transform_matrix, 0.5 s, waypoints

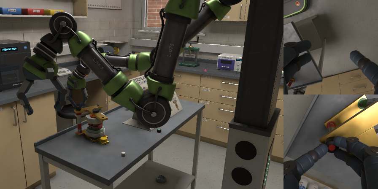R 687 59 165, 0 -1 -100, -76 -65 1, 8, tips 0 -13 145, 12 13 146, -12 12 147. L 386 459 333, 0 0 -100, 40 91 0, 60, tips 0 39 145, 12 -38 146, -12 -38 147. Base. Camera -229 887 590, 52 -80 -29, -83 -55 2
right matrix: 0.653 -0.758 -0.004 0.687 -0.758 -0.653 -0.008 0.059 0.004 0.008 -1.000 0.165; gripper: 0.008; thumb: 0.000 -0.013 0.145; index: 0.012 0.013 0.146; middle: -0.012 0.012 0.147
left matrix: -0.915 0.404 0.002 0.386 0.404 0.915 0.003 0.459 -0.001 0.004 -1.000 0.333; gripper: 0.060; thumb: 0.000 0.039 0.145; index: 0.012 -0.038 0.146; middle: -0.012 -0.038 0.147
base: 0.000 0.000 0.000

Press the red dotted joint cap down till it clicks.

right matrix: 0.658 -0.753 -0.013 0.682 -0.753 -0.657 -0.016 0.056 0.004 0.020 -1.000 0.143; gripper: 0.000; thumb: 0.000 -0.007 0.143; index: 0.012 0.009 0.145; middle: -0.012 0.006 0.145
left matrix: -0.911 0.412 0.002 0.387 0.412 0.911 0.006 0.459 0.001 0.006 -1.000 0.333; middle: -0.012 -0.037 0.147
